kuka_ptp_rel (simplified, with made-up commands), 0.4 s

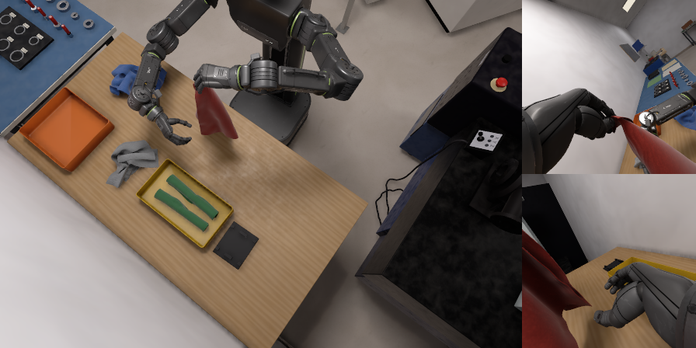R joints 74 18 -58 55 -63 64 -172, 619 21 1008, -49 71 -50, 82 57 0, 38, tips 12 14 104, 18 65 105, 3 65 105, -10 65 102, -23 67 92. L joints 119 46 -84 85 135 -49 -23, 540 82 1281, 24 -52 -82, -35 74 -58, 0, tips 13 -44 101, 19 -50 107, 4 -37 101, -11 -39 102, -23 -40 92. Torso joints 649. Base. Camera 877 506 2095, -24 -16 -96, -55 84 0

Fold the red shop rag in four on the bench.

; hold
